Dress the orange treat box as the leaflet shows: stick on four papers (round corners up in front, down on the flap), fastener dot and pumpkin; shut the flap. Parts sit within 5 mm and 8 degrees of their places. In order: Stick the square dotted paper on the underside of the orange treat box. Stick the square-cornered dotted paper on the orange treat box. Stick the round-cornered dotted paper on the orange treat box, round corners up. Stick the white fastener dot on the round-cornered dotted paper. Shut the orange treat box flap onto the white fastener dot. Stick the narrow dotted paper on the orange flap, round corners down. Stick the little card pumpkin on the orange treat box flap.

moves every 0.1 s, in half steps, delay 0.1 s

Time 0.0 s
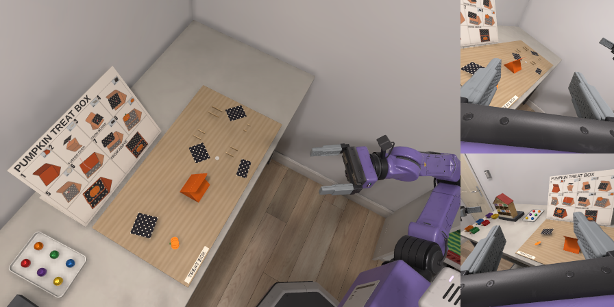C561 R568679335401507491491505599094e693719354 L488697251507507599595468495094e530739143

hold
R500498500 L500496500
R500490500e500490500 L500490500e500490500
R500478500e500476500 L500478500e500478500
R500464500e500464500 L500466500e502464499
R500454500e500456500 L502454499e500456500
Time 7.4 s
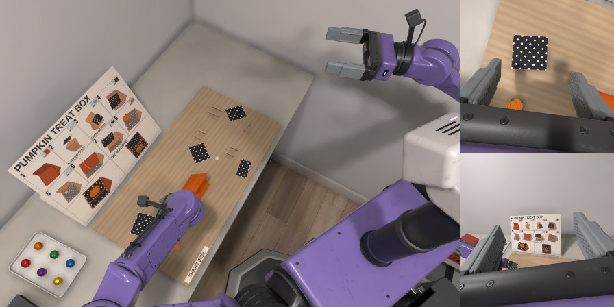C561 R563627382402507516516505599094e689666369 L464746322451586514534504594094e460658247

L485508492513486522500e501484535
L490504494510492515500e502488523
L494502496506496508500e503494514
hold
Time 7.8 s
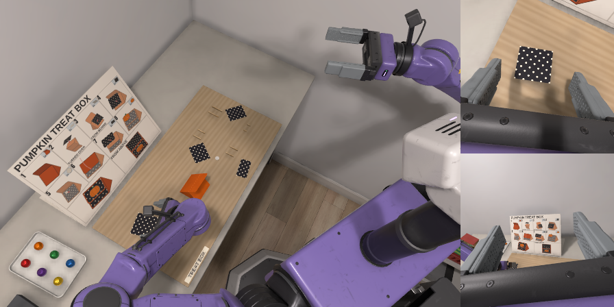C561 R563627382402507516516505599094e689666369 L461748321439577516526501597094e461655253

hold
hold
L489516501500500500484
L479532503
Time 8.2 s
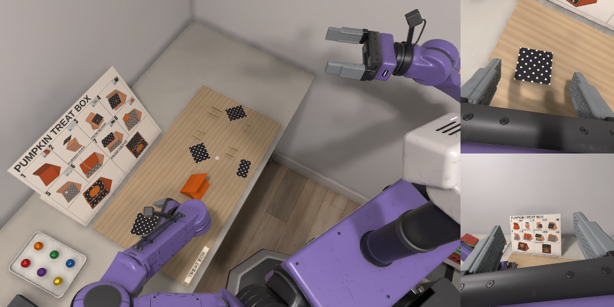C561 R563627382402507516516505599094e689666369 L461748321438577516526500597094e461655254

L467550505
L461558508
L465560506
L476552505
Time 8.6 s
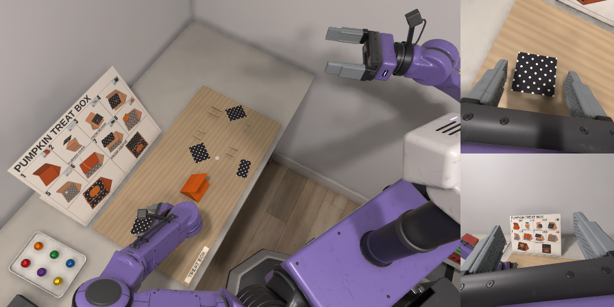C561 R563627382402507516516505599094e689666369 L455757322438577516525500597078e460659257

L486540503501500502500
L494528501
L498516501
hold
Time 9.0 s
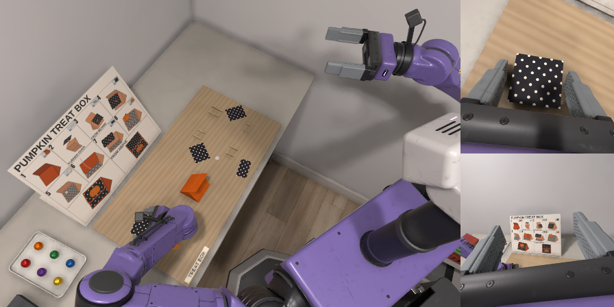C561 R563627382402507516516505599094e689666369 L452765322437576516525500597078e459663260

L500502500
L499502498499500498487
hold
hold
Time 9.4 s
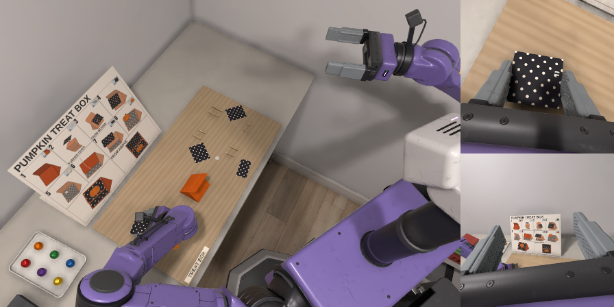C561 R563627382402507516516505599094e689666369 L452765322438576516525500597065e459664261

hold
hold
hold
hold
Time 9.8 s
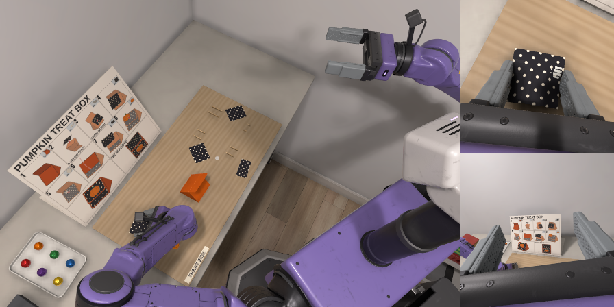C561 R563627382402507516516505599094e689666369 L452765322438577516525500597065e459664260

hold
hold
hold
hold
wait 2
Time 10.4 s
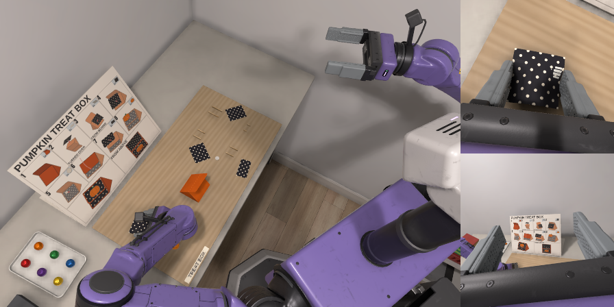C561 R563627382402507516516505599094e689666369 L452765322438577516525500597065e459664260

hold
hold
hold
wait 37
L500496500
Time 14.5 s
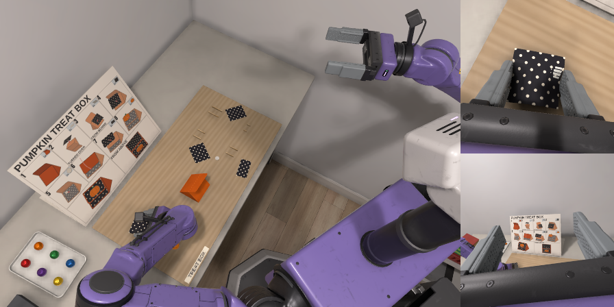C561 R563627382402507516516505599094e689666369 L452765322438577516525500597065e459664260

L500490500
L498478501
L499468498
L499458498
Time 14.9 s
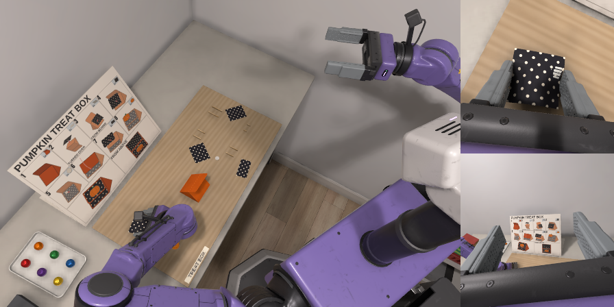C561 R563627382402507516516505599094e689666369 L452762322438577516525500597065e459663259

L502454499
L501466502
hold
hold
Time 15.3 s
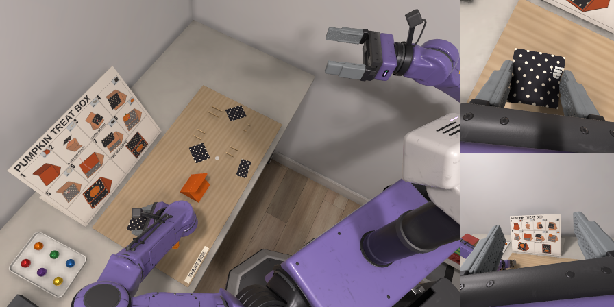C561 R563627382402507516516505599094e689666369 L452755322438577516525500597065e460659255

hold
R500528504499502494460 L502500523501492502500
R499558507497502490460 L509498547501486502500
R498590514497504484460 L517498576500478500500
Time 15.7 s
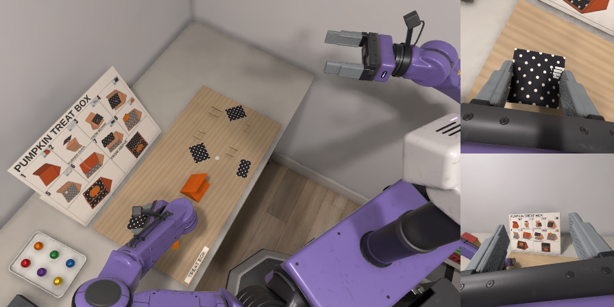C561 R563629382402509517517505598067e689667369 L452755325437576515522500597065e460659257

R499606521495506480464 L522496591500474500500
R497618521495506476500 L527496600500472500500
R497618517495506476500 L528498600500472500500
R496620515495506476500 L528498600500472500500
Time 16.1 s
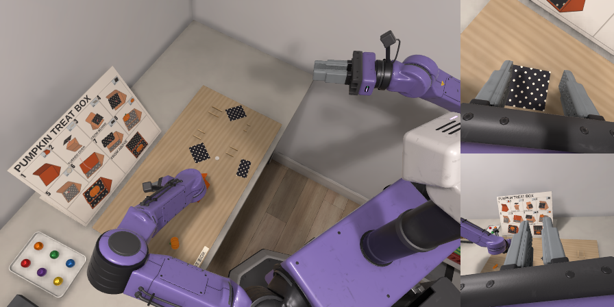C561 R563650386404522519521505598018e691671367 L456755342435576503505500600065e463660277

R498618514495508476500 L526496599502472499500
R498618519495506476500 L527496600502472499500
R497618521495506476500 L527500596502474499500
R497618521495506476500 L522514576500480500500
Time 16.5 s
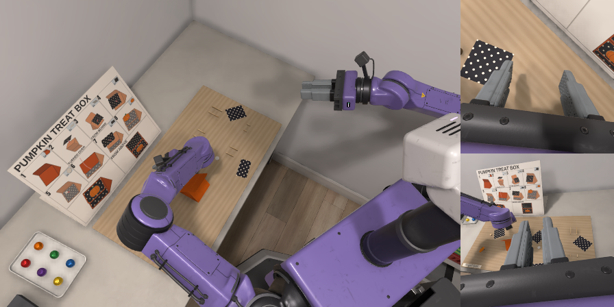C561 R562672389410537522526505597018e692673366 L461754361436576491486500599065e473665297

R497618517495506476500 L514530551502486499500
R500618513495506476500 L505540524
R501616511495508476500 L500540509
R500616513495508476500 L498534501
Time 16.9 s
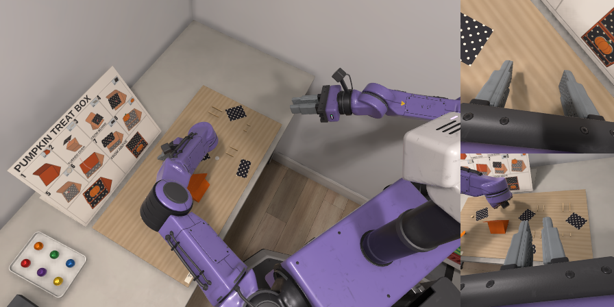C561 R562695393417551524530504595018e690674368 L464760370437577486478500597065e481672308

R501616515496508478500 L497528499
R500618518496506478500 L499520498
R501616515496506478500 L500512500500500500513
R500600513496506478500e465502537
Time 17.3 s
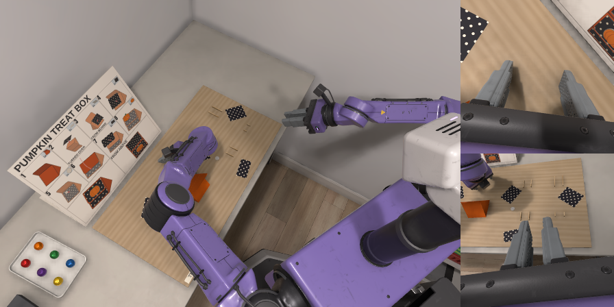C561 R562717396427563526535502594018e686673373 L464765370437576486478500598067e482676309

R501580511496506482500e467504529
R501548506
hold
L499492498
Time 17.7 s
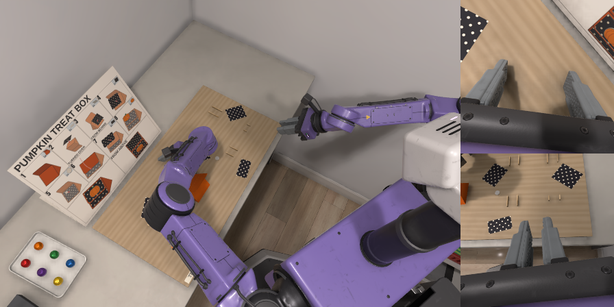C561 R562731398434571526537501593018e680673379 L464765370437576486478500598078e482677309

L499480498
L498460501
L500444500
L500436500
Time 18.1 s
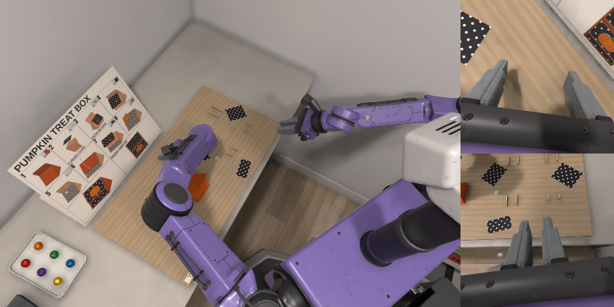C561 R562731398434571526538501593018e680673379 L464760370437577486478500598078e482674308

L500438500
L500458500
hold
hold
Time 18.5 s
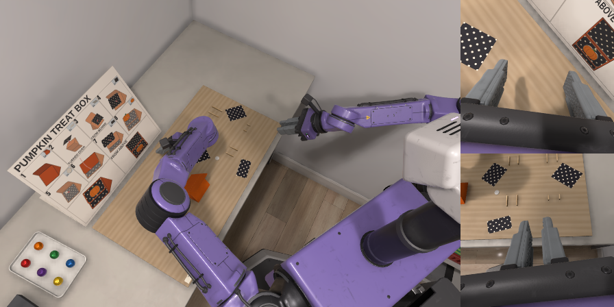C561 R562731397434571526538500593018e680673379 L464750370437577486478500598078e480667306

hold
B500500501
B501500509
B502500522
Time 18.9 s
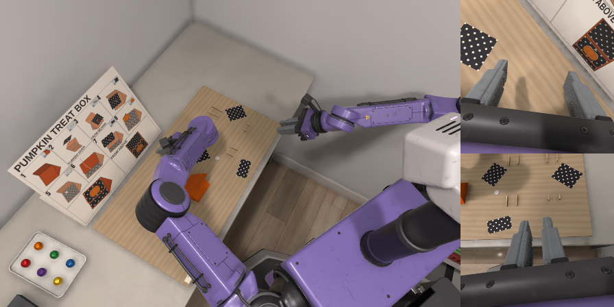C561 R562731398434571526537501593018e680673379 L464750369437577486478500598078e480667306

R497500499 L497500499 B503500539
L494500496 B504500553
R495500498 B505500563
R495500498 B505500569
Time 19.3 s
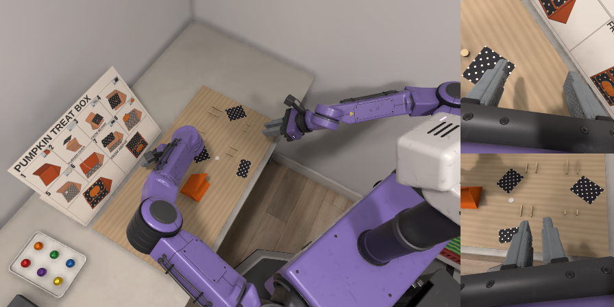C561 R546731394431571518526501597018e668673388 L452750354439576478466500594078e477667296

L499500498 B506500572
B506500571
B506500567
B505500558
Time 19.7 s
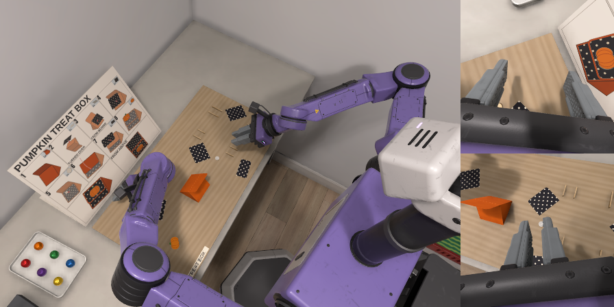C561 R520731383429571503505501600018e641673403 L437750324445577466447500585078e473667273

B504500546
L503498501 B503500531
R505498502 L504498503 B502500514
R506500504 L504498507
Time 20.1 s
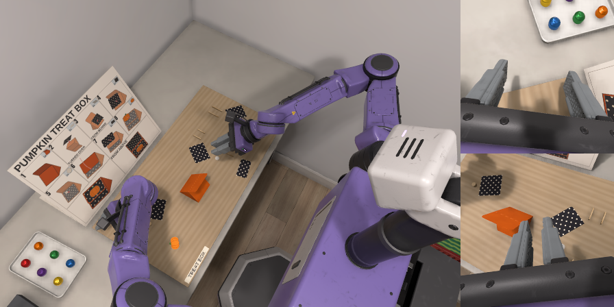C561 R506731374430571495493500600018e621673410 L431750306450577460437500578078e474667257

hold
hold
hold
hold
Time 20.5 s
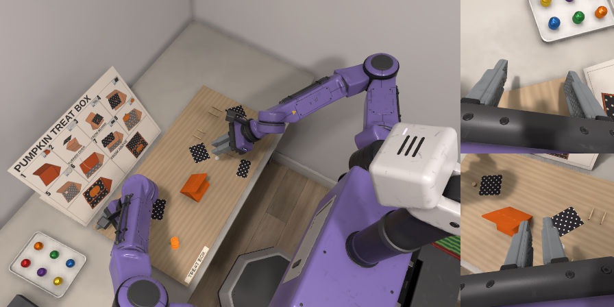C561 R507731375429571495493501600018e621673410 L431750307450576460437500578078e474667257

hold
hold
R501508484501510502540 L513498505500510500460
R501518466501520502540 L527496509500520500460
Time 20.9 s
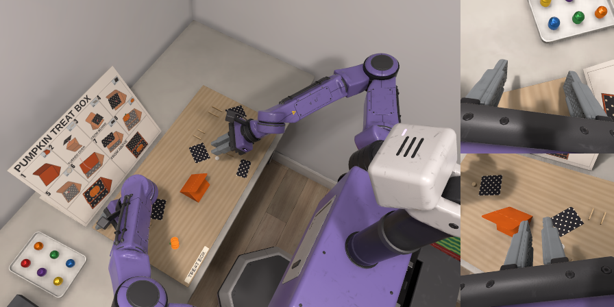C561 R507731375429571495494500600018e621673410 L431750307450577460438500578073e474667258

R501526446502530504540 L541494511501530502460
R501530437503536505540 L549494514499536503500
R502532430502538508500 L554492516499540503500
R503532428502540508500 L555492518498542501500
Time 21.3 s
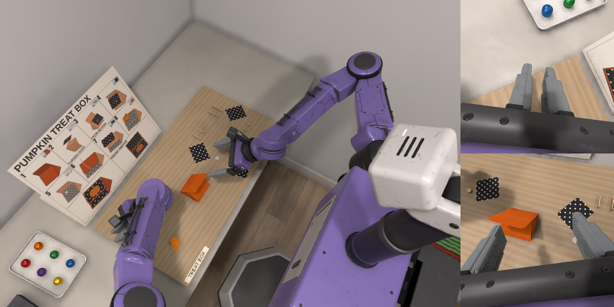C561 R507736365428569510513499599093e611674412 L439749310442576471455499589018e473663255

R503534428502540508500 L556492519500542500500
R503532429502540508500 L557494517500540500500
R503530438501536506500 L557494517500540500500
R504524449500530504500 L558494518498540501500
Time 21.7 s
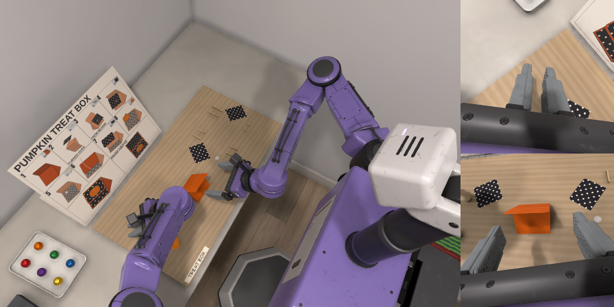C561 R508743352430565529538500592093e584678409 L450747313435575488481499598018e473659252

R503514470501518502500 L559492520499542503500
R504506489 L558492518499540503500
L553492517501536502500
L542494513500528500500
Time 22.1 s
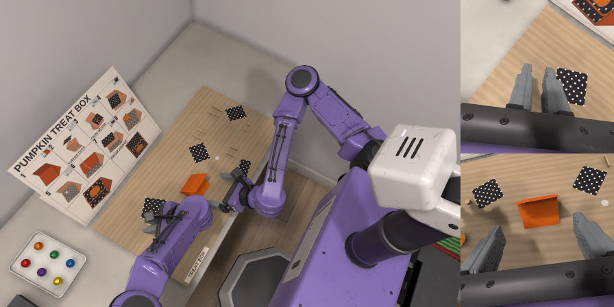C561 R509745347433564537548500588093e569680402 L461746317433574505507500600018e474656251

L524498508500518500500
hold
hold
hold
